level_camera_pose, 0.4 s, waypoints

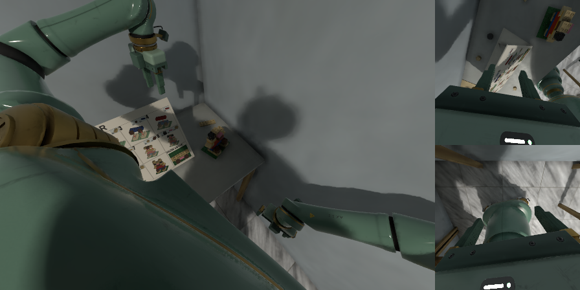R 224 680 85, 0 100 0, 77 0 -64, 110. L -216 295 460, -9 99 -6, 79 4 -61, 51. Base. Head 40 54. Camera 1389, 0 81 58, 100 0 0
R556670271500600500577500436110 L446574365491599494579504439051 B500500500 E500500

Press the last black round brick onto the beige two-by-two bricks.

L416578373500600500585500448051
